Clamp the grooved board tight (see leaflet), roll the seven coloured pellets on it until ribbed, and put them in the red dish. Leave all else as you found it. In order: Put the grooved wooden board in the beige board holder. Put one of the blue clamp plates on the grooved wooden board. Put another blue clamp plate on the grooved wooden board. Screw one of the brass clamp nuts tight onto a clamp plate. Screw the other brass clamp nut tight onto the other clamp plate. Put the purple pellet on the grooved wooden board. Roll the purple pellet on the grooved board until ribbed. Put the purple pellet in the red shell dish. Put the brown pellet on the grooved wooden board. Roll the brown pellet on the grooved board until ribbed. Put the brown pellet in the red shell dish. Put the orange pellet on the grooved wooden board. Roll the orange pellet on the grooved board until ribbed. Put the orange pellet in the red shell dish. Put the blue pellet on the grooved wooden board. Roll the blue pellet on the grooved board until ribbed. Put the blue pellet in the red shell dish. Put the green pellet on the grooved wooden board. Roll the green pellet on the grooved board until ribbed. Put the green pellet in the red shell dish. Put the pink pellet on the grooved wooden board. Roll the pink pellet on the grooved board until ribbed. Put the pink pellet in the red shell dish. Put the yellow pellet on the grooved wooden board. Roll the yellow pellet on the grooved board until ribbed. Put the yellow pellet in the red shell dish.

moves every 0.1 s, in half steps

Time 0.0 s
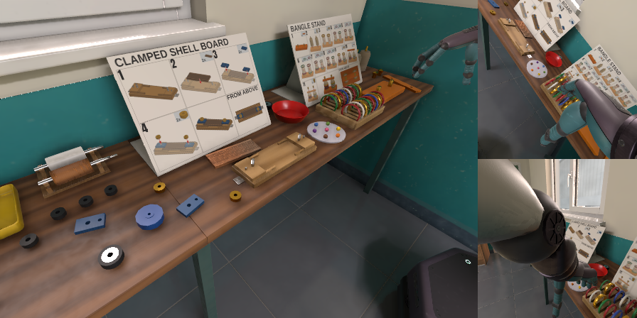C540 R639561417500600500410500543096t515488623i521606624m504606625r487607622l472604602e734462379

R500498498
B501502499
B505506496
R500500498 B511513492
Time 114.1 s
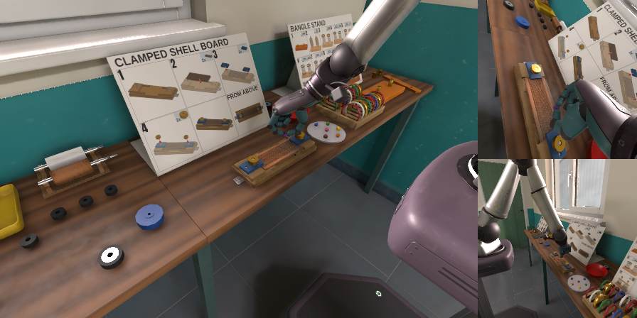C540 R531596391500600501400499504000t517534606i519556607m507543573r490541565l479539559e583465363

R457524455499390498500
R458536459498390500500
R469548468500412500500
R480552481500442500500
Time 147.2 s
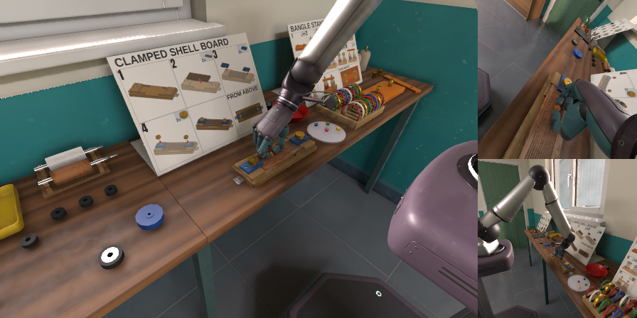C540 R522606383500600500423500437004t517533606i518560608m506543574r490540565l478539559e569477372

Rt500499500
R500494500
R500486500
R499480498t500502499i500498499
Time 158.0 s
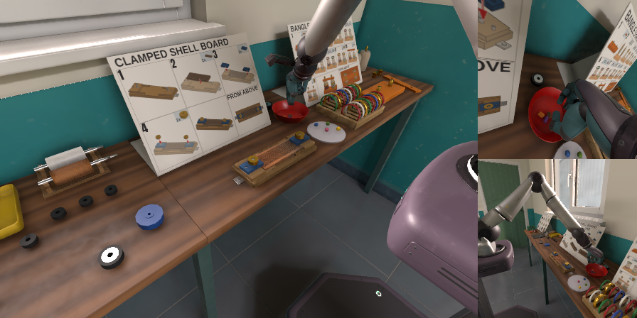C540 R545596444500600500505500600007t517531606i518563608m506544574r490540566l479539559e552478361

R597480428
R607504423
R599526429
R587546438e468526505
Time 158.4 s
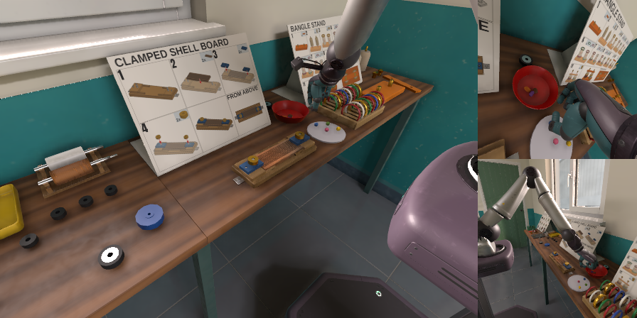C540 R562596433500600500506500600009t517530606i518564608m506544574r490540566l479539559e553472355

R562556455e457544515
R540558470
R522544485
hold
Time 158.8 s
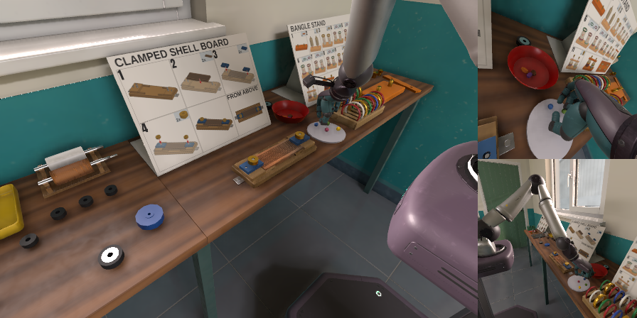C540 R569605428500600500506500600009t517530606i518564608m506544574r490540566l479539559e547480358

R505508497
hold
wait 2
R497508505
R491518510500502502500
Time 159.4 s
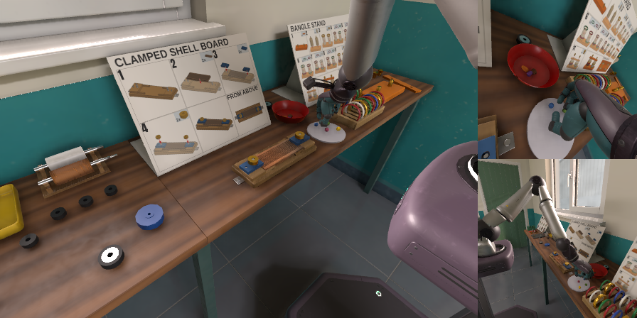C540 R569606428500600500506500600009t517530606i518564608m506544574r490540566l479539559e546481359

R491528510
R494530507t500505500i500495500
R498522501
hold
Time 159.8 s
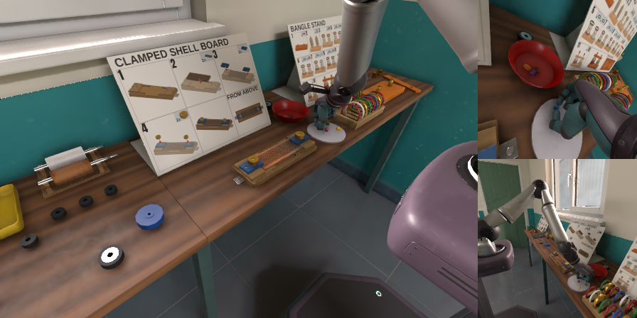C540 R567611430500600500506500600003t518534606i518560608m506544574r490540566l479539559e544485361

Ri500498500
Rt500498500m500500499r500500499l500500499
Rt500498500m500500498r500500498l500500498
Rt500499500i500498500
Rm500500498r500500498
R500496500l501500499
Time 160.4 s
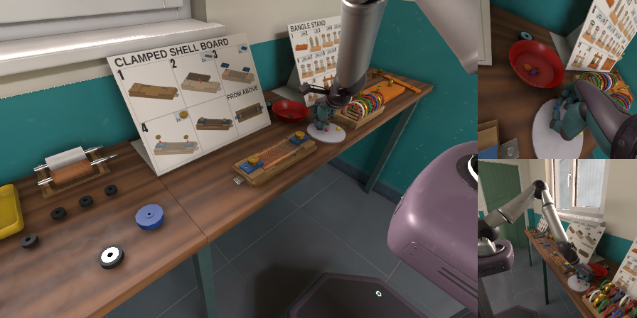C540 R567611430500600500506500600002t517534606i518558608m507544571r490540564l478539558e543486361

R500490500t500501499i500498499
R500482500m500500499r500500499
R502462499500498500500t500501500
R499442494500494500500
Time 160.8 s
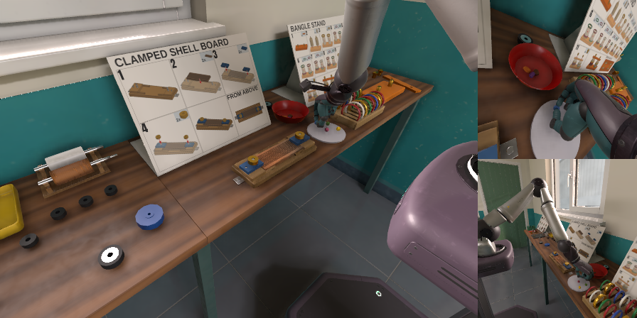C540 R567607430500600500506500600001t517534606i519557607m507544570r490540563l479539557e545483360

R483424477500470500500
R461422458500442500500t500501500e569414461
R441440437502412500500
R426466423500392500500m500500501
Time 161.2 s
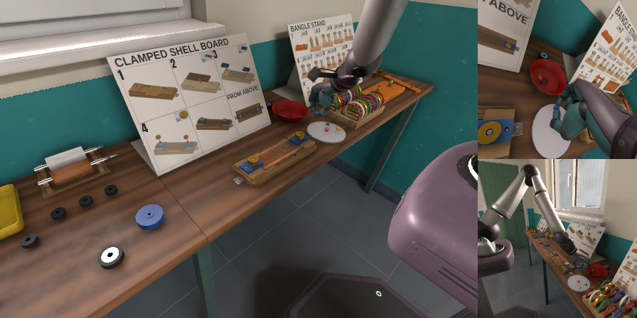C540 R561596423500600500473500596000t518535606i519556607m507544570r490540563l479539557e555470354

R419488415500382500500r500500501
R416496412500376500500m500500502l500500501
R414498410500376502500e517498508
R414500410498376501500r500500501
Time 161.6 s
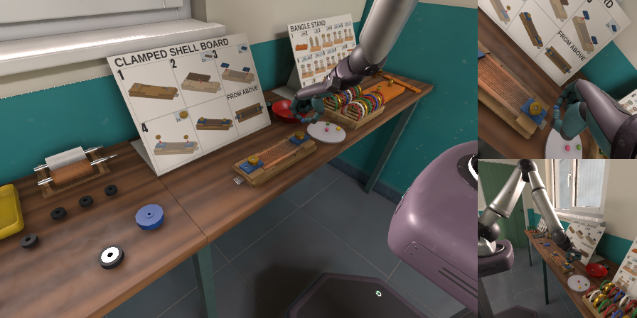C540 R547595409500600501418500557000t518535606i519556607m507544572r490540564l479539558e561466354

R414500410498376501500l500500501
R416502410498374501500r500500501
R418506411498374500500
R420514413498376500500m500500501
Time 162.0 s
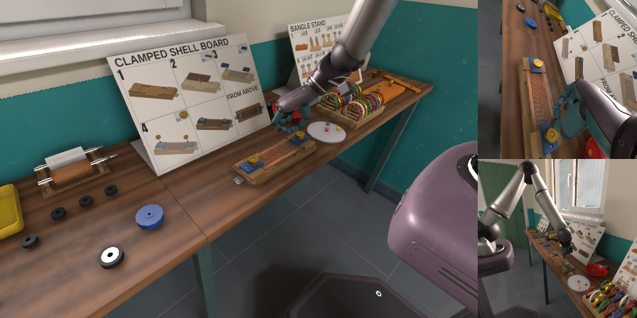C540 R533595394500600501401500490000t518535606i519556607m507544572r490540565l478539558e559468355

R426528421498384500500
R436544431498398500500
R458554453498428501500
R476554472500458502500
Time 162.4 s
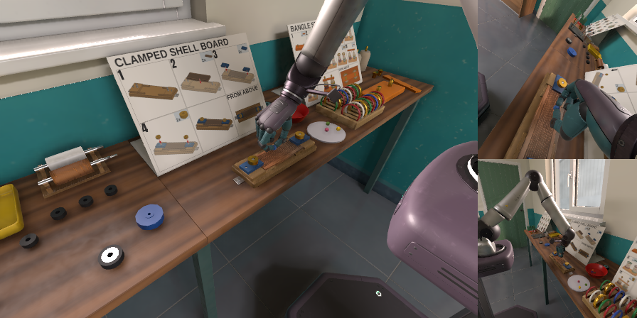C540 R523602384500600500420500440000t518535606i519556607m507544573r490540565l478539558e550475356

R493538488
hold
hold
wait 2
Rt500499500i500500501
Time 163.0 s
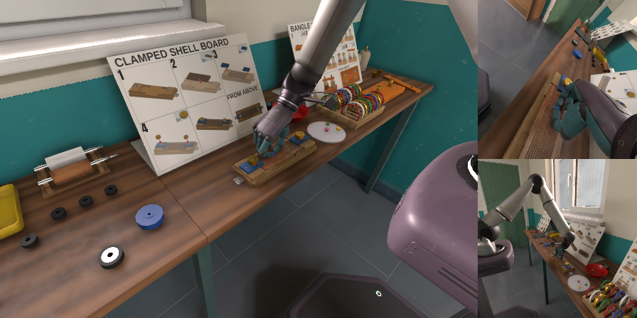C540 R522606383499600500423500436000t518535606i519557607m507544573r490540565l478539558e548479359

Ri500503501m499500501r500500501
Rt500497501i499505501l500500501
Ri499505500r500500501
hold
Rt500499500
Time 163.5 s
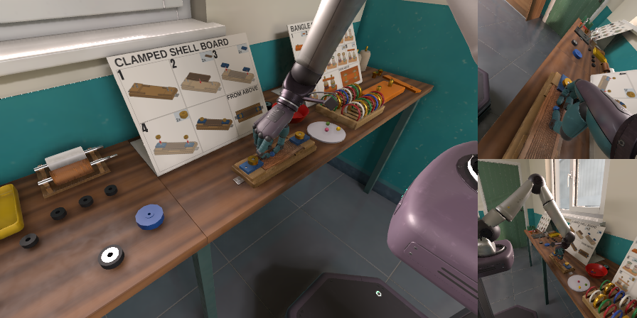C540 R522606383499600500423500436005t517532607i518562608m506544574r490540566l478539559e548479359

R502494500l501500500
R500484500
R498478500t500502499i500498499
R495478495t501506498i501495498m500500499r500500499l500500499
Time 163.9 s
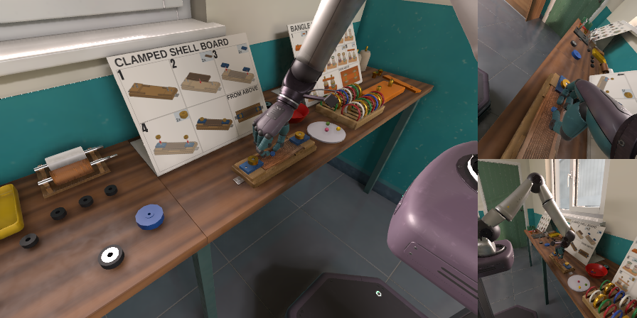C540 R522604383499600500423500436004t517533606i518561607m506544574r490540566l479539559e548478358

R494486492t500505500i501495500m500500501r500500501l500500501
R494494492m500500501
R495504495i500498501r500500501l500500501
R497514497
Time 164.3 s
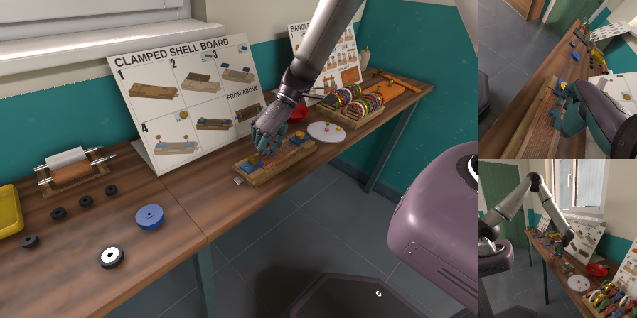C540 R521603382500600500423500436000t518537606i519557608m506543574r490540567l479539560e548477356

R507518504t500500499i500497499m500500499r500500499l500500499
R523512516t501505496i501492496m500500497r500500497l501500497
R540504530500500500500t500500499i500498499m501500500r500500499l500500499
R552500541t500499501i500502501m500500501r500500501l500500501
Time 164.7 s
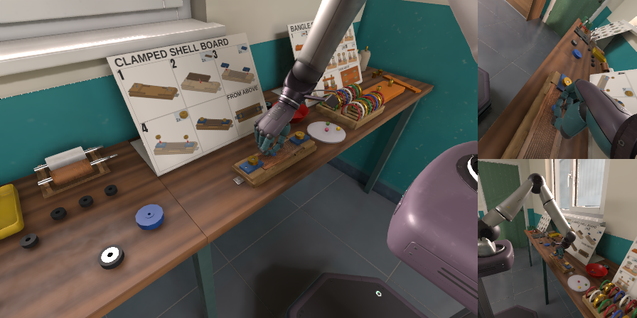C540 R524605384499600500423500436000t518539604i519553606m507543573r490540565l479539558e548479359

R557500544i499504502
R554500542r500500501
Rt500500501i500502501
R504500501i500501501
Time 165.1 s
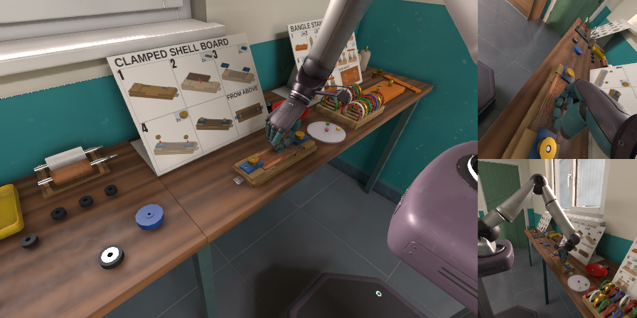C540 R532605391499600500423500436000t518538606i519556608m506543574r490540566l478539560e551480363

R474500478
R454498460
R447498455
R449498455
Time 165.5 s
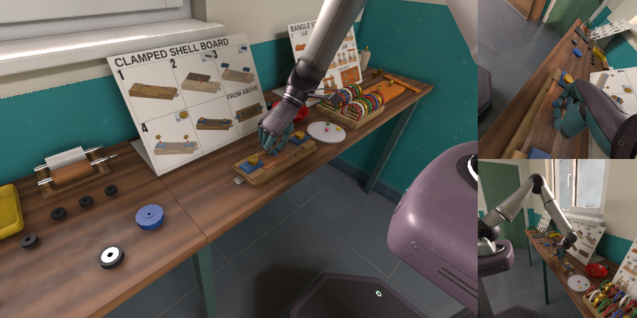C540 R525605385500600500423500436000t518538607i519556608m506543574r490540566l478539560e549479360

hold
R499500498i499501500
R530500521i499500500
R550500539
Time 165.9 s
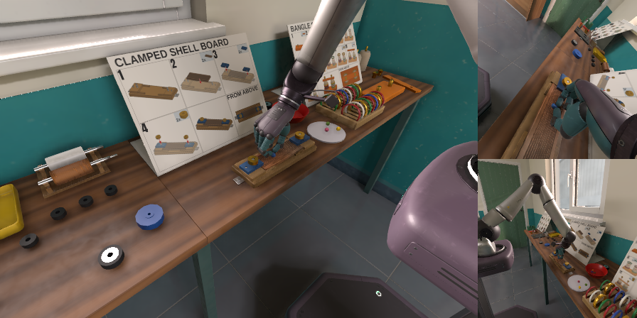C540 R524605384500600500423500436000t518538607i518557608m506543574r490540566l478539560e548479358

R557498544i500499500
R556498542
R542494532
R521484515
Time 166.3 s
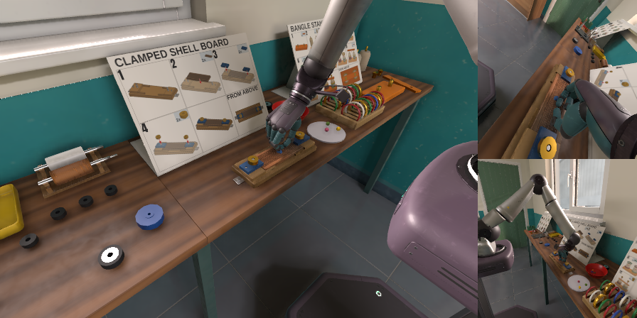C540 R532605391500600500423500436000t518538607i518556608m506543574r490540566l478539560e551480363

R488478489
R450482457
R435496445
R449514455
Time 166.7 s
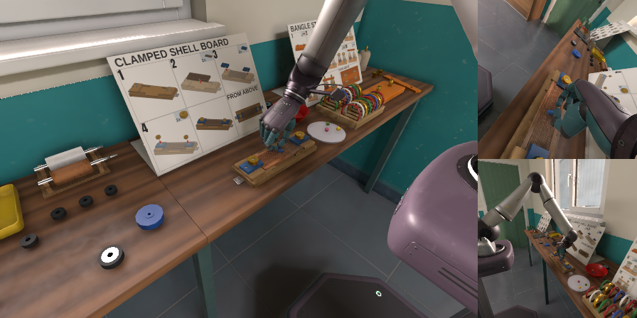C540 R525603385500600500423500436000t518538607i518556608m506543574r490540566l478539560e549478359

R483518486
R522514513
R545506535
R559502545
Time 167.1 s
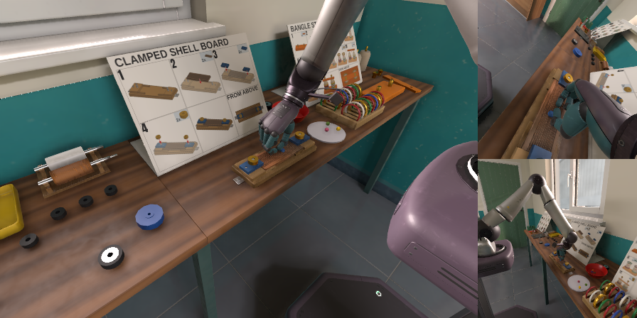C540 R527605386500600500423500436000t518538607i518556608m506543574r490540566l478539560e549479360

R544500533
R513500507
R480500481
R461500466
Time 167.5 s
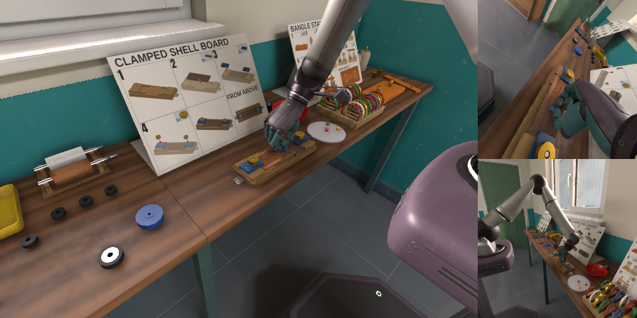C540 R529605389500600500423500436000t518538606i518556608m506543574r490540566l478539560e550480362

R462492468t500496500i500503500
R478482480t500495500
R499476504t500492500i499507499
R519478531t500495500
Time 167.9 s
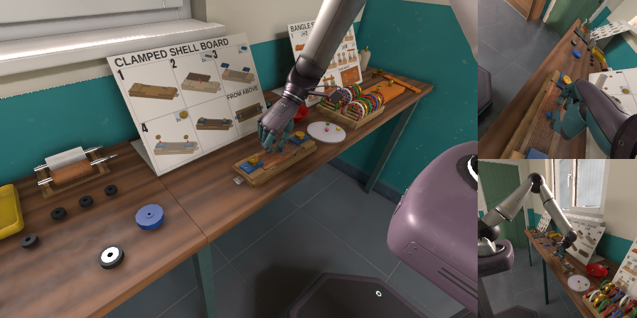C540 R526603386500600500423500436005t518532606i518561608m506543574r490540566l478539560e549478359

R525484541i499504500
R519490533
hold
hold
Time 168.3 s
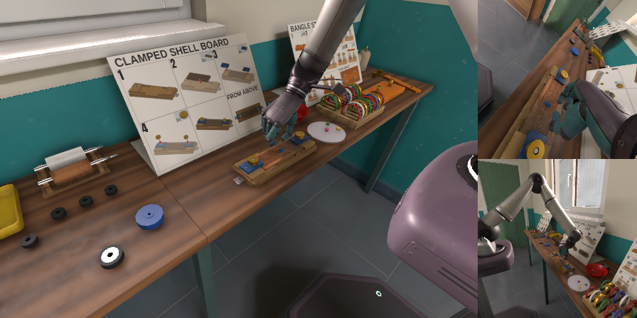C540 R528601391500600500423500436008t518530606i518564608m506543574r490540566l478539560e550479360

hold
R508506485
R512514474
R513526472
R509530480
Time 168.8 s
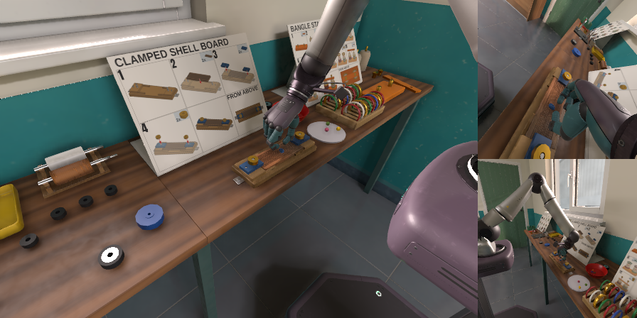C540 R530603388500600500423500436008t518530606i518564608m506543574r490540566l478539560e550479360

R504524491
hold
R502502499
R502500499t500505500i501495500
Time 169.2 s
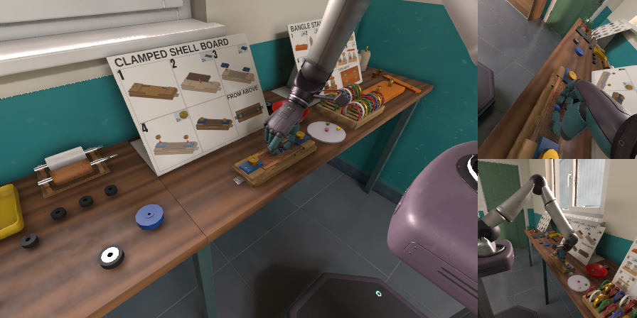C540 R530606387500600500423500436008t518530606i518563608m506543574r490540566l478539560e549480362

hold
Ri501495500
hold
Rt500501500
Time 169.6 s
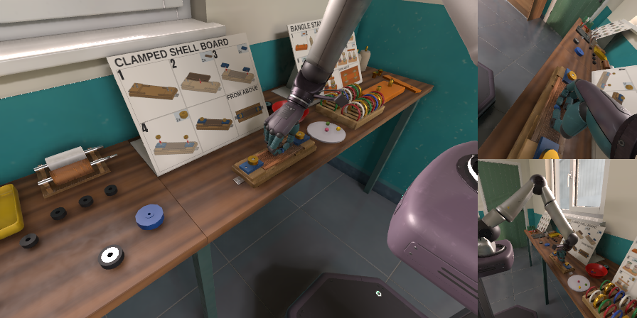C540 R530607387500600500423500436000t518536606i519558608m506543574r490540566l478539560e549480362

Rt500498499i500498499r500500499l501500499
Rt500498499m500500498r500500498l501500498
R502498500t500499499i500498499r500500497
R502496500m500500497l500500498
R502490500i500499500l500501498
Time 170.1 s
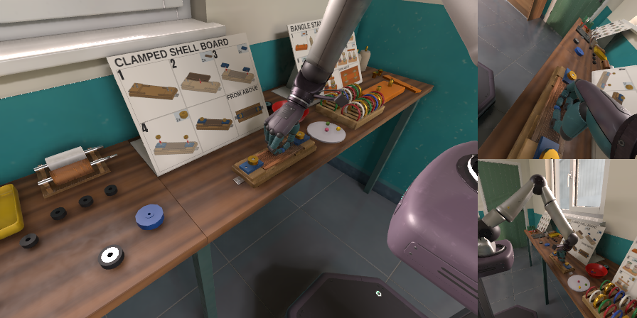C540 R530607387500600500423500436001t517534605i519556607m506543572r490540564l479539558e549480362

R502482500r500501499
R502464500
R506450510i500499500
R516448539500504500500
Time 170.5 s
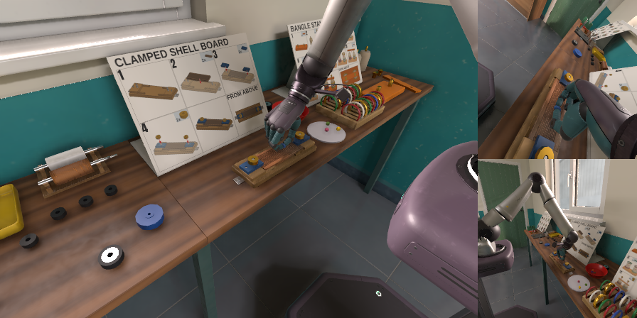C540 R530602388500600500423500436000t517534605i519556607m506543571r490541563l479540556e551477359

R528458574498508500500t500501500
R540474608498512500500
R544488626498514500500e526540562
R548496635500514500500i500499500
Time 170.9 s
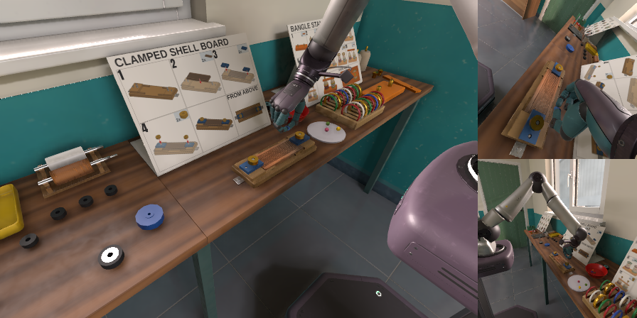C540 R535596403500600500420500441000t517535605i519555607m506543571r490541563l479540556e554479364

R548500637500514500500
R548502635502514500500
R547504630502514500500m500500501r500500501l500499501
R545510622502514500500
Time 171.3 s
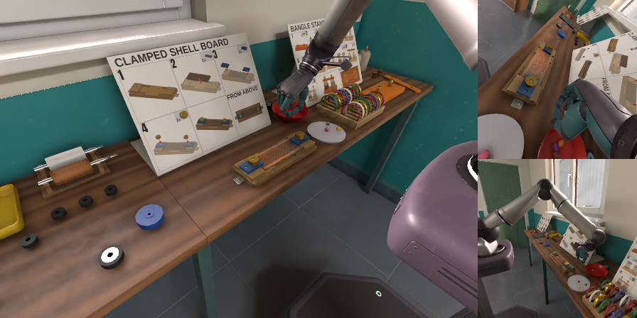C540 R542597425500600500415500447000t517535605i519555607m506543571r490541563l479540557e559489376

R542516609500512500500
R533524586500510500500t500500501m500501501l500500501
R524528563502508500500r500499501
R512522536m500500501
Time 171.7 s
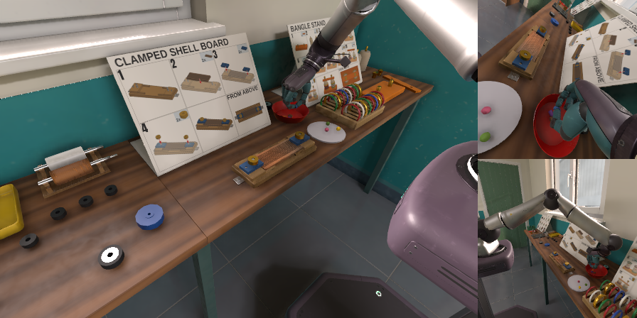C540 R548600441500600499412500453000t517535606i519555607m506544572r490541564l478539558e564501385

Rm500500501
R501502504
hold
Rm500500501
hold
R502506499
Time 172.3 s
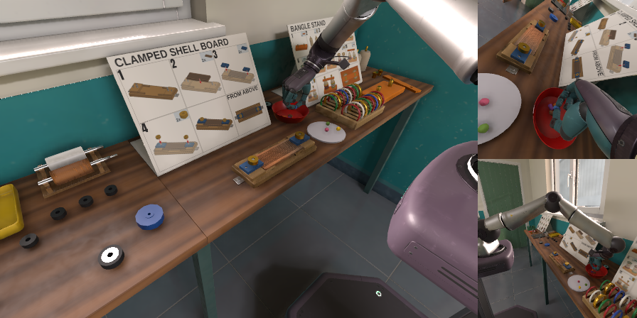C540 R549602444500600500411500454000t517535606i519555607m506543573r490540565l478539558e565503386

R502520499
R502532499
R503536497
R503532497
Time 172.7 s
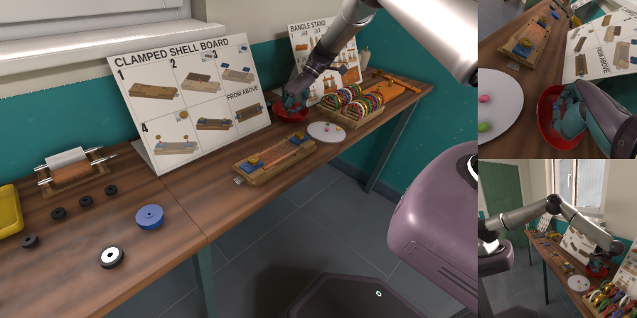C540 R549607444500600500411500453000t517535606i519555607m506543573r490540565l478539558e565506387

R503522497
R502512500i500500501r500500501l501500501
R502504500t500499500i499503501
Rt500497500i499506500m500500501l500500501
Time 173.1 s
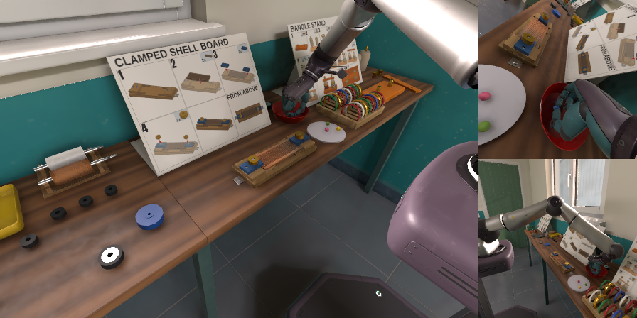C540 R549609444500600500411500453000t517535606i518556608m506543573r490540565l479539559e565508388

Ri499506500l500500501
hold
Ri500502500
R500488498
R500468498
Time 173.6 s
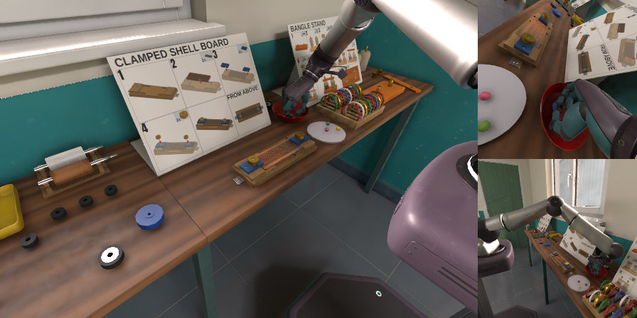C540 R549609444500600500411500453005t517532606i518562608m506543574r490540566l479539560e565507388

R503440497
R509414496500502500500
R532416487500504500500t500499500i500501500e517438481
R568438475500506500500
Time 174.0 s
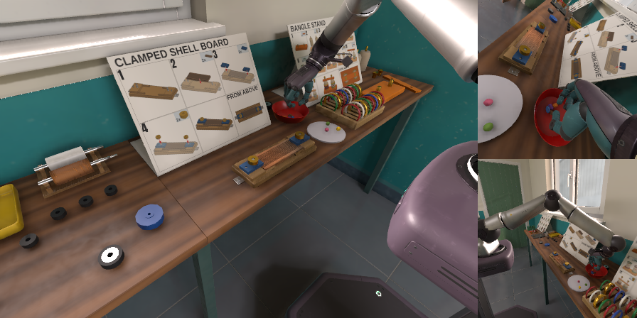C540 R551598443500600501411500454006t517532606i518562608m506543574r490540566l479539560e565500385

R601472462498508500500t500498500i499502500
R617496458498510500500
R611520458498510500500t500498500
R595542465500510500500i500501500
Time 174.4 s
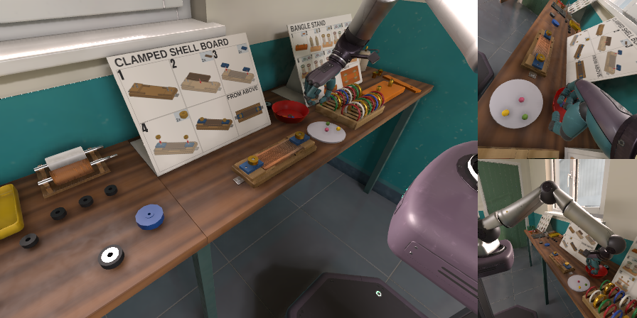C540 R568595437500600500409500459008t517530606i518564608m506543574r490540566l479539560e572493384

R568556473
R545558484500504500500
R525544490
R512526495
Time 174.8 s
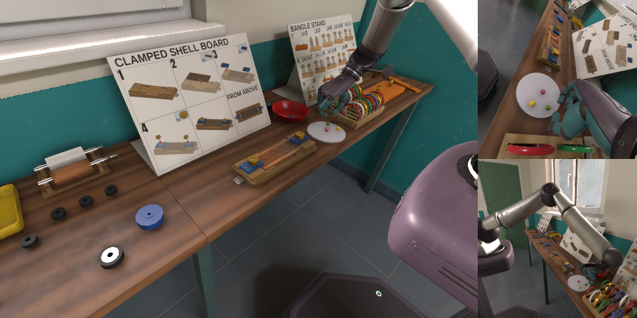C540 R577604434500600500408500462009t517529606i518565608m506543574r490540566l479539560e576496387

hold
hold
hold
R498508491
R495518486500502498500
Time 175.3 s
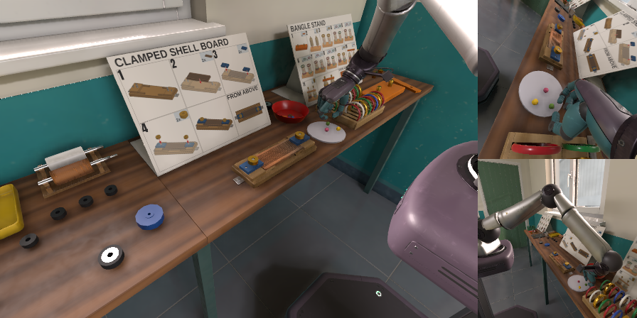C540 R578606434500600500408500462009t517529606i518565608m506543574r490540566l479539560e576497387

R493528486
R494528490
R499522494500500500500
hold
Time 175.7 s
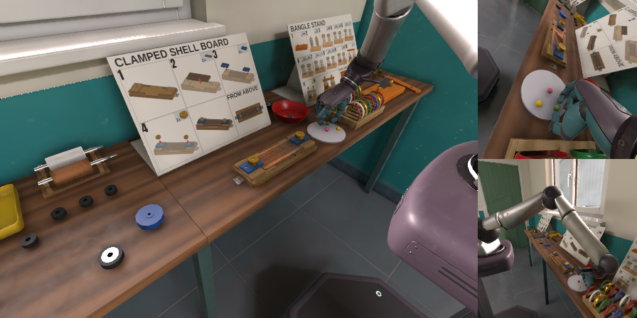C540 R577611432501600500407500463009t517529606i518565608m506543574r490540566l479539560e575499388

hold
Rt500505500i501495500
hold
Ri500495500
